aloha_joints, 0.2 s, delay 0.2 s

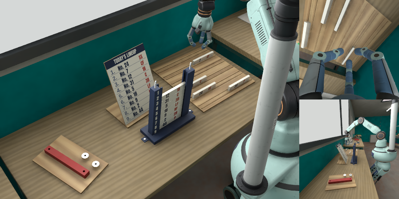R joints 21 41 79 4 55 -23, 539 -208 169, -1 1 -100, 100 0 -1, 32, tips 0 -24 146, 21 12 146, -21 12 147. Torso joints 282. Base. Camera -317 796 1036, 55 -47 -69, -62 -78 3
[0.364, 0.707, 1.372, 0.063, 0.956, -0.396, 0.23, 0.000, -0.024, 0.146, 0.021, 0.012, 0.146, -0.021, 0.012, 0.147, 0.282, 0.000, 0.000, 0.000]

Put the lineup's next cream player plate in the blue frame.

[0.444, 0.967, 1.048, 0.075, 1.013, -0.470, 0.23, 0.000, -0.024, 0.146, 0.020, 0.012, 0.146, -0.021, 0.012, 0.147, 0.282, 0.000, 0.000, 0.000]
